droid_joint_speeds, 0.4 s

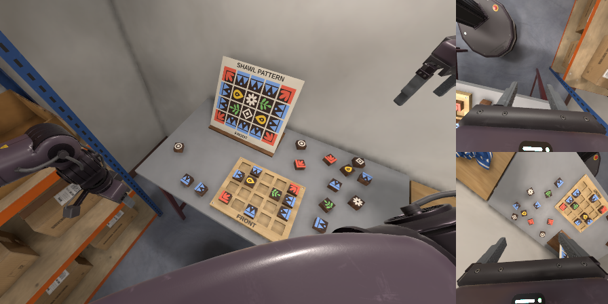R joints 7 134 -19 91 -77 43 88, 349 -574 1237, 4 -1 -100, 1 100 -1, 110. L joints 88 55 -105 108 -75 -6 106, 434 242 944, 0 0 -100, 59 80 0, 60. Torso joints 816. Base. Camera 125 -22 1517, 56 -17 -81, -28 -96 0

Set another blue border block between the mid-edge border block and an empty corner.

[0.67, -0.54, -0.83, 0.11, 0.16, -0.63, -0.39, 0.00, 0.00, 0.00, 0.00, -0.01, 0.00, 0.00, -0.01, 0.46, 0.000, 0.000, 0.000, 0.000]
